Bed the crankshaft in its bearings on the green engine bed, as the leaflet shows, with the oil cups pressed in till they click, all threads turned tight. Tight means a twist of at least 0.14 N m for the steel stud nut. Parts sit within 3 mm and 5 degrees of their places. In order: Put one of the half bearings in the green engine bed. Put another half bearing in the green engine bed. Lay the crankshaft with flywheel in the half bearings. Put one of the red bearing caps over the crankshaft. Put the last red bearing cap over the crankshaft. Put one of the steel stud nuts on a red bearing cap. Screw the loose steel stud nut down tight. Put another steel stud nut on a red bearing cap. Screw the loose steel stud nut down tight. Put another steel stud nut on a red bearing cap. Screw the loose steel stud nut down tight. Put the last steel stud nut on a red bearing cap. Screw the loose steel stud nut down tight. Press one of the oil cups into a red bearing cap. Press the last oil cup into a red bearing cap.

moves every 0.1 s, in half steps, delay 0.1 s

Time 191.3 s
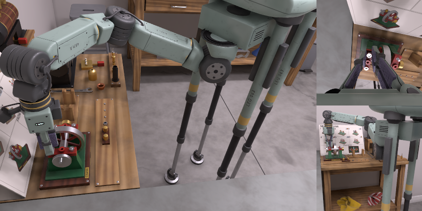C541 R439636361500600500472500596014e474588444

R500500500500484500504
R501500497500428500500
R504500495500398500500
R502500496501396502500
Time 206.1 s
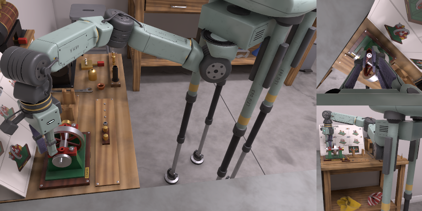C541 R439637361500600500421500562013e473590443

hold
R500500500500500500497
R500500500500500500497
R498500501500500500497
R498500501500500500506
hold
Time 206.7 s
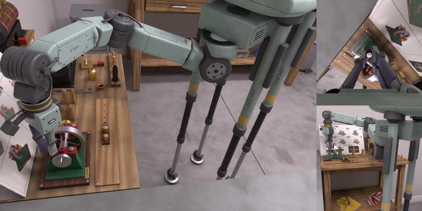C541 R439637361500600500419500559013e473590443

hold
R498500501500546500500
R497500502500592500500
R497500502501612502500
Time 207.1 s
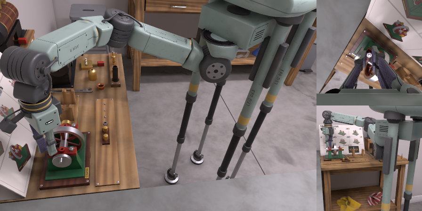C541 R439637361501600500434500575013e473590443

R498500504501608502500
R498500504501574502500
R498500501500528500510
R499500498500466500505
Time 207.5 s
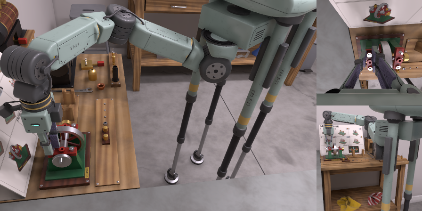C541 R439637361500600500491500600013e474587444

R499500498500416500500
R502500496500392500500
R502500496500392500500
R502500496500424500500
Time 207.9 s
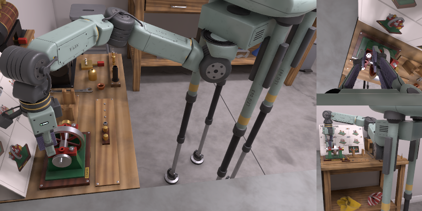C541 R439637361500600500437500578018e473589443

R502500499500468500492
R500500500500532500500
R498500504500584500500
R498500504500610500500
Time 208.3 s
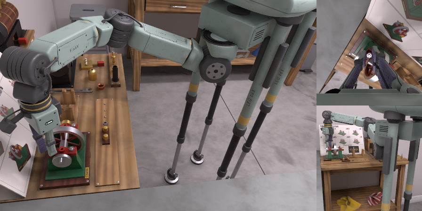C541 R439637361500600500433500574014e473590443

R499500505500610500500
R499500503500574500500e502496503
R499500503501530502510
R500500500501466502505
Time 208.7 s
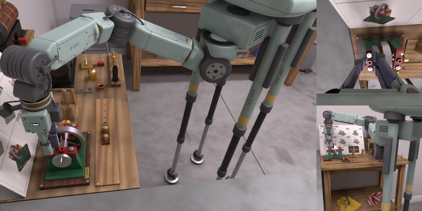C541 R439637361500600500491500600013e474588444

R501500497500416500500
R501500495500392500500
R504500495500392500500
R503500498500424500500
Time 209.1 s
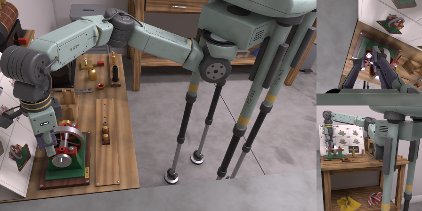C541 R439637361500600500430500572018e473591444

R502500499500470500492
R498500501500532500500
R497500502500584500500
R498500504500610500500
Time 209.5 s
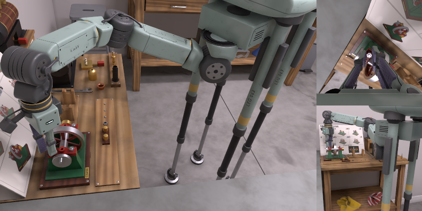C541 R439637361500600500433500574014e473591444

R498500504500610500496
R499500503502574499500
R498500501502530499510
R500500500500468500505
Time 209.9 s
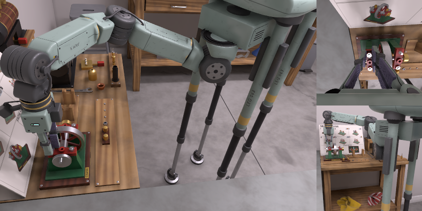C541 R439637361500600500490500600013e474588444

R501500497500416500500
R502500496500392500500
R502500496500392500500
R502500499500426500500
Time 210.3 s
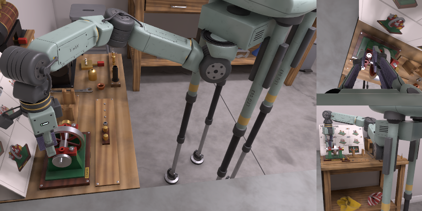C541 R439637361500600500437500578018e473590443

R502500499500470500491
R500502500500532500500
R497502502500584500500
R498500504500610500500
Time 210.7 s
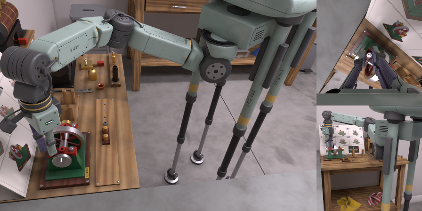C541 R439637361500600500441500581014e473590443

R498500504500608500500
R498500504500574500500
R498500501500530500510
R499500498501468502504
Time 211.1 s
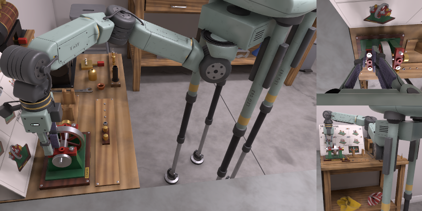C541 R439637361500600500490500600014e474588444

R501500497501416502500
R502500496500392500500
R502500496500394500500
R502500496500428500500
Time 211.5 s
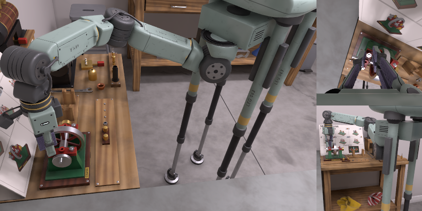C541 R439637361500600500437500577018e473590444

R502500499500470500492
R499502503500532500500
R498502504500584500500
R498502504500610500500
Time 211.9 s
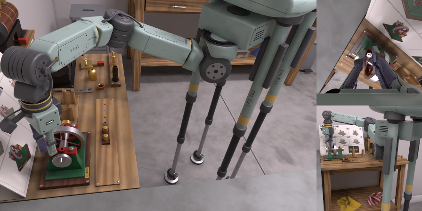C541 R439637361500600500433500574013e473590443

R495500503500610500500
R498500504500574500497
R498500501500530500505
R499500498500470500500
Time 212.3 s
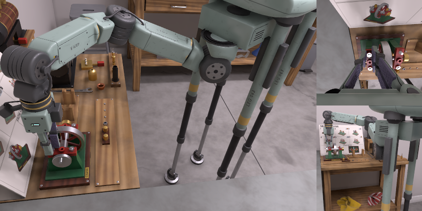C541 R439637361500600500491500600013e474588444

R499500498501420502500
R502500496501396502500
R502500496500402500492
R502500496500434500500
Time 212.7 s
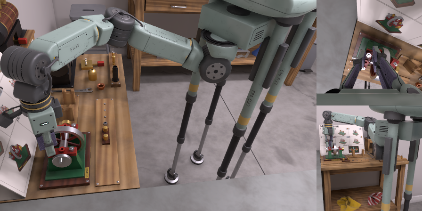C541 R439637361500600500433500574018e473590443

R500500500500474500500
R500500500
hold
R500500500500500500496
R500500500500500500505
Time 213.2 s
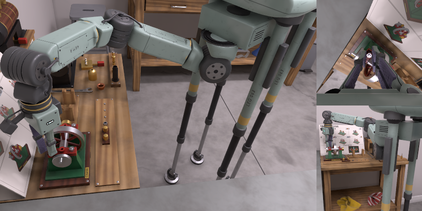C541 R439637361500600500425500566014e473591443

hold
hold
hold
R499500503500544500500
R498500504500588500500
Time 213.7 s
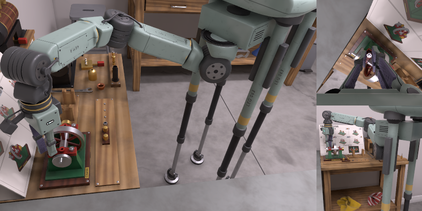C541 R439637361500600500427500568013e473590443

R498500504500606500500
R499500505500600500500
R499500503500566500500
R501500502500520500510
